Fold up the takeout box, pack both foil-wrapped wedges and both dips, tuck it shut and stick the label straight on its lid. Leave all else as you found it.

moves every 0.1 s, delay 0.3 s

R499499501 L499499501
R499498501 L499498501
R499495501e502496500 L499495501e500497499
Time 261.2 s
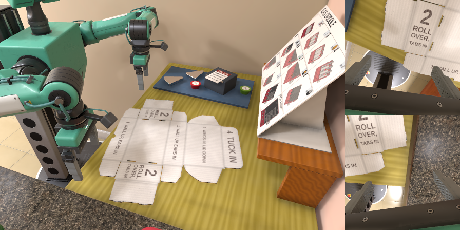C538 R447613353500600500493500400110e354567341 L473619466499600500495500400110e470578558

R498490501e501491500 L499491501e500492499
R498485501e501486500 L499486501e500487499
R498482501e502483499 L499482501e500484499
R499479501e502480499 L499478501e500481499
R499475501e502478500 L499476501e500478499
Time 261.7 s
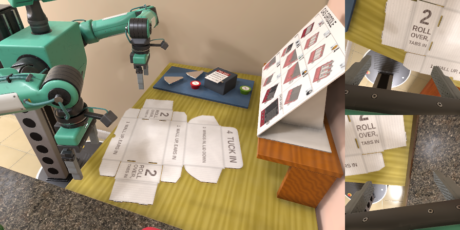C538 R447611353500600500493500400110e354565341 L473617466499600500495500400110e470576558

R499473501e502476501 L499474501e500477498
R499473501e502477500 L499474501e500478498
R499475502e502477500 L498475502e500478499
R499477502e502478500 L499477502e500479499
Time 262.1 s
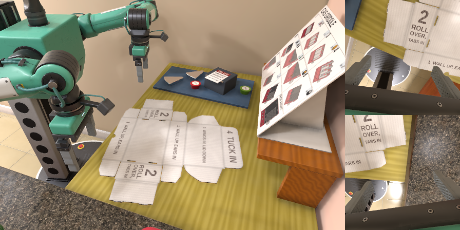C538 R447603353500600500493500400110e354557341 L473609466499600500495500400110e469568558

R499478501e502479500 L499478501e500479499
R499478501e502480500 L499479501e500480498
R498479501e502481500 L499480501e500482498
R498480501e501481500 L499480501e500482499
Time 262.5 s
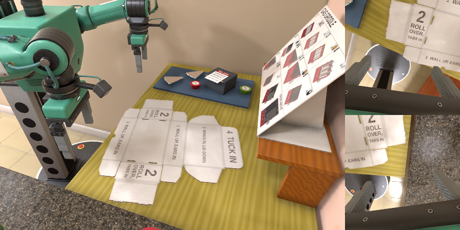C538 R447592353500600500493500400110e354547341 L473598466499600500495500400110e469558558

R499480501e502481500 L499480501e500482499
R499481502e502482499 L499481501e501483499
R499479502e502480499 L499479501e501481499
R498477501e502478500 L499477501e500478499
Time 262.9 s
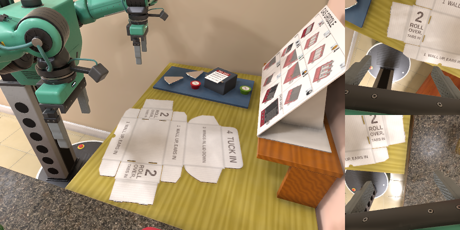C538 R447584353500600500493500400110e354539342 L473590466499600500495500400110e469550558

R498477501e502478500 L498478502e500479499
R498478501e502479500 L498479502e500480499
R499480501e502480500 L499480501e500481499
R499480501e502480500 L500480501e500482498
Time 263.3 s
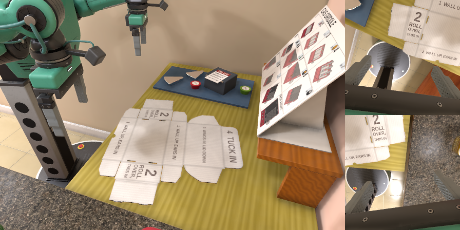C538 R447575353500600500493500400110e354530341 L473581466499600500495500400110e469541558

R499480502e502481499 L499480501e501482498
R498477502e502479499 L499477501e500480499
R498476501e502478500 L498476502e500478499
R498477501e502479500 L498478502e500480499
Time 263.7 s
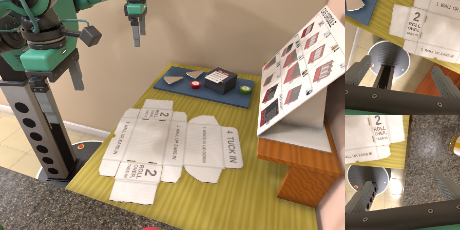C538 R447567353500600500493500400110e354521342 L473573466499600500495500400110e469533558

R499479501e502479500 L499480502e500481498
R499480501e502480500 L499480501e500481498
R499480501e502481500 L499480501e500481498
R498481502e502482499 L499481501e500482498
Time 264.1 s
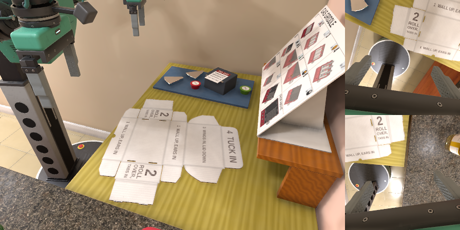C538 R447558353500600500493500400110e354513341 L473564466499600500495500400110e469524558

R498479502e502480499 L499479501e500481498
R498478502e502479500 L498479502e500481498
R499479501e502480500 L498480502e500482499
R499483501e502483499 L499483502e501484499
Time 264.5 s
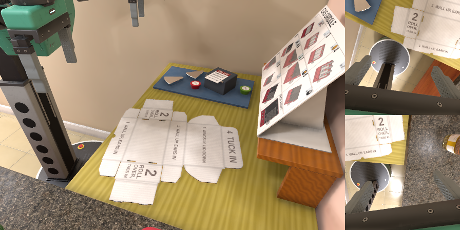C538 R447550353500600500493500400110e354504341 L473556466499600500495500400110e469515558

R499487501e502485498 L499487501e501486498
R498492501e502491499 L499493501e501491498
L499497501
hold
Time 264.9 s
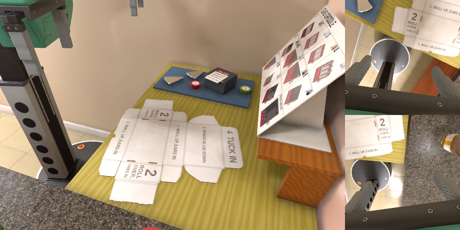C538 R447541353500600500493500400110e354496341 L473548466499600500495500400110e469507558

R499498502
hold
hold
hold
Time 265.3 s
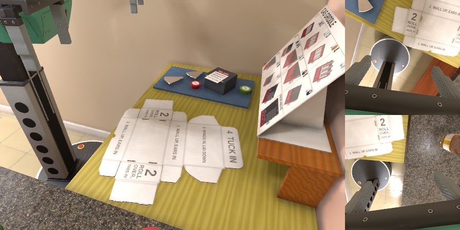C538 R447540353500600500493500400110e354494341 L473546466499600500495500400110e470505558

R498500500
R499504499
R499510497501501500500e503513495
R500516496501502500500e504520493
R500522495502502500500e505528491
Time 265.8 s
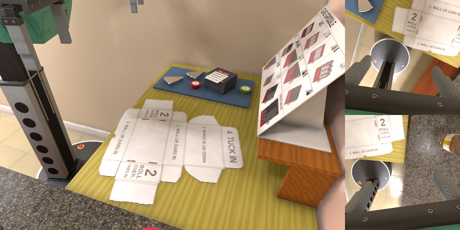C538 R447540353500600500493500400110e354494341 L473546466499600500495500400110e470505558

R501527496502502501500e508531491
R503532497502502501500e510536491
R505538499502502501500e512544491
R507542503502502501500e513549492
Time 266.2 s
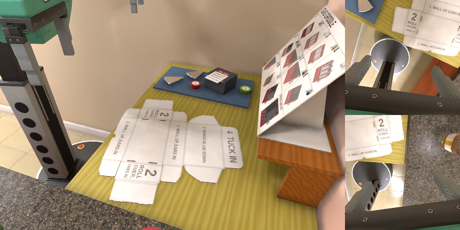C538 R447547351500600502491502400110e355502339 L473546466499600500495500400110e470505558

R510545508502501501500
R513547513502500502500
R517549520e529562501
R520548526501499501500e530560505
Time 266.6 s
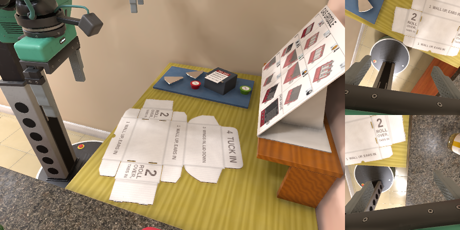C538 R450563350498600505487505401110e359518335 L473546466499600500495500400110e470505558

R523545532501497501500e533555509
R525542538500496501500e537553513
R527538542499496500500
R527534547499495500500
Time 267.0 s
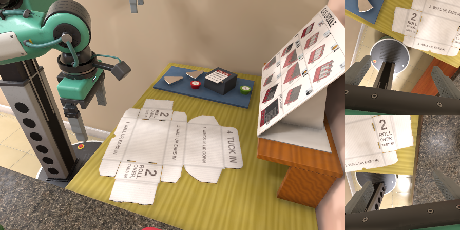C538 R457584357496600508488507401110e369541335 L473546466499600500495500400110e470505558

R526528548499495499500
R526523550498494498500
R524518549498494498500
R522513548498495498500
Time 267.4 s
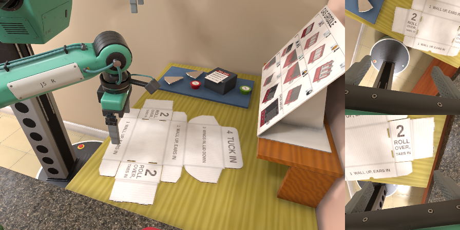C538 R469601374494600507494507400110e384561342 L473546466499600500495500400110e470505558

R519509544498495497500
R516506540498495497500
R513504535498496497500
R510502528498497498500
